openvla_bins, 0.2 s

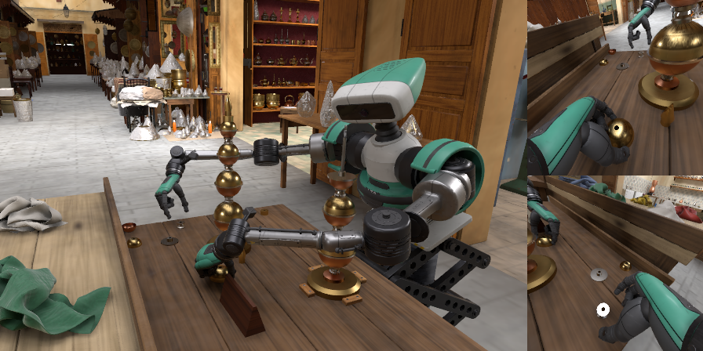R -305 129 1387, 32 95 2, -58 22 -78, 45, tips 16 3 125, 15 83 125, 7 43 74, -10 40 66, -21 39 59. L -120 264 1079, 16 77 62, 91 14 -40, 36, tips 16 -11 124, 15 -81 126, 7 -44 74, -10 -40 66, -21 -39 59. Base. Camera 578, 2 -96 -29

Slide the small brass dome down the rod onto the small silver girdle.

128 128 128 128 128 128 87 128 134 128 128 124 128 128 128 128 128 128 128 128 128 128 128 120 125 128 128 128 51 129 121 127 129 135 127 128 128 126 128 128 125 129 128 126 128 128 128
